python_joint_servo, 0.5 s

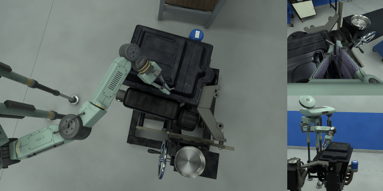R joints -68 106 -99 48 -126 98 91, 387 734 1022, 76 25 -59, 31 -95 0, 4. Torso joints 617. Camera 476 552 1885, -14 9 -99, 56 83 0
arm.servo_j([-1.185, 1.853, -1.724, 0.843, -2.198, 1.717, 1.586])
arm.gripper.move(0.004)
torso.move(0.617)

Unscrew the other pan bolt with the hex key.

arm.servo_j([-0.976, 1.884, -1.661, 1.167, -2.173, 1.584, 1.523])
arm.gripper.move(0.000)
